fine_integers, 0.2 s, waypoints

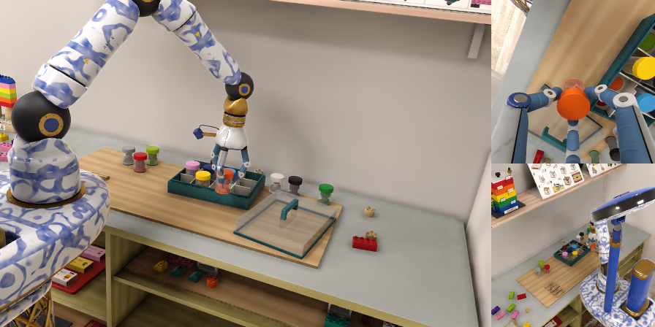R 425 -270 141, -4 6 -100, 100 5 -4, 38, tips 0 -27 145, 24 14 145, -23 13 145. Base. Camera -629 -697 625, 88 31 -36, 36 -93 10
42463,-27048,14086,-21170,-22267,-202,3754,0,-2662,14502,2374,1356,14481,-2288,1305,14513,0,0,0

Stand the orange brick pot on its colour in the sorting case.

47065,-24894,14062,-21748,-21707,-229,2263,0,-860,13700,-6,-33,13275,122,-66,13212,15,5,-1
